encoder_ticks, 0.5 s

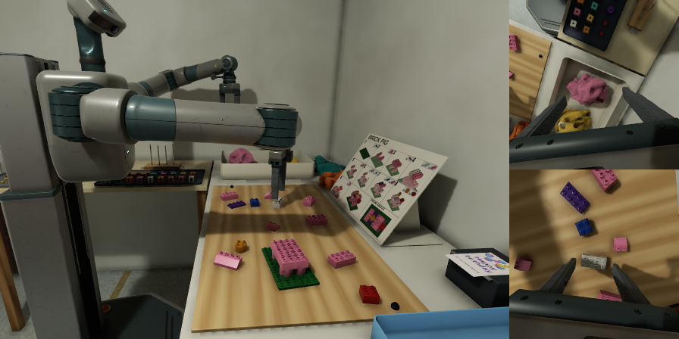R joints 87 17 -93 89 -93 86 -73, 628 -27 63, 0 0 -100, 58 81 0, 82. L joints 122 67 -104 99 -76 103 -128, 539 480 291, 0 0 -100, -35 94 0, 128. Torso joints 636. Base. Camera 279 -931 429, 26 92 -28, 96 -27 2
3041,2247,988,3060,995,3025,1222,82,3434,2814,863,3171,1187,3220,593,128,636,0,0,2048

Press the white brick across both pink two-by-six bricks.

3013,2246,973,3051,969,3001,1217,82,3434,2814,863,3171,1187,3220,593,128,636,0,0,2048
